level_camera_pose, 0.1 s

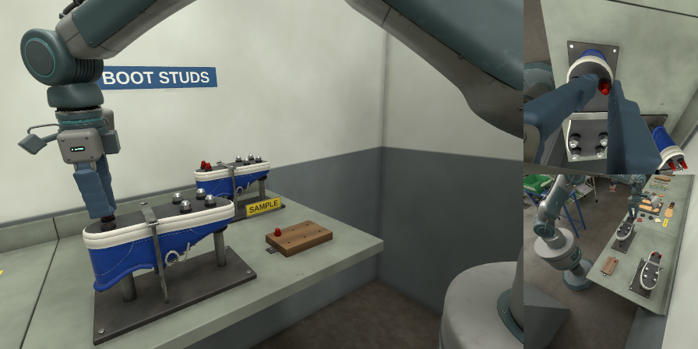R -299 157 459, -4 99 13, -34 -14 93, 20. Camera 353, -2 25 97, 100 7 0
R425539365496599513466486593020

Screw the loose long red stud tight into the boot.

R424538364490599509425486565020
